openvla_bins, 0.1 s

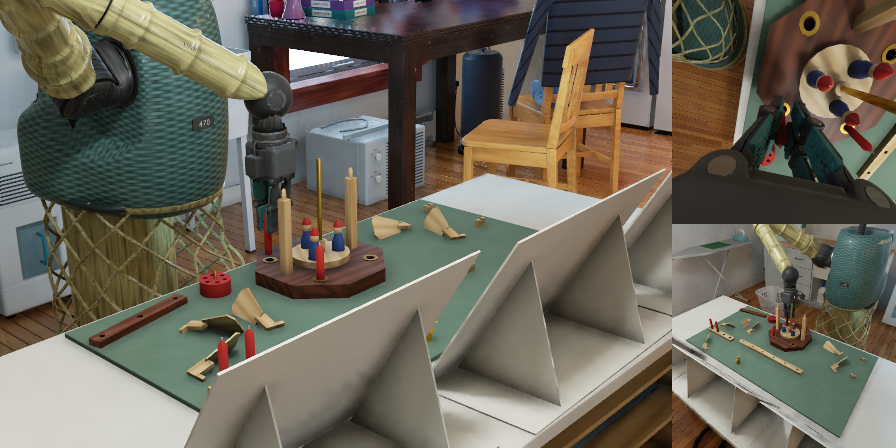R -115 -8 1764, 2 94 34, 72 23 -66, 13. Base. Camera 702, -2 -94 -34

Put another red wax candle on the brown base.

128 128 128 128 128 128 0 128 128 128
